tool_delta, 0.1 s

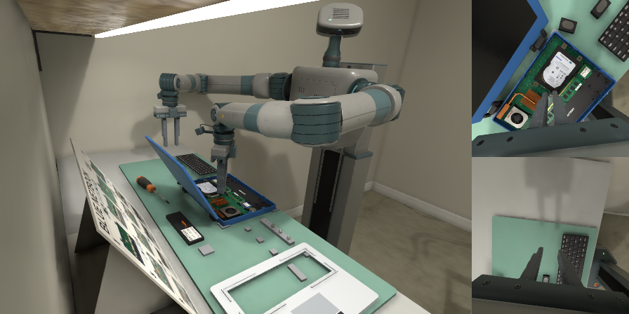R -264 360 1133, 0 100 0, 85 0 53, 38. L -26 420 834, 0 100 0, 19 0 98, 13. Base. Camera 462, 2 34 94, 100 -6 0

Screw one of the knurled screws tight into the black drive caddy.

R500500500 L500501500500500430500 B500500500
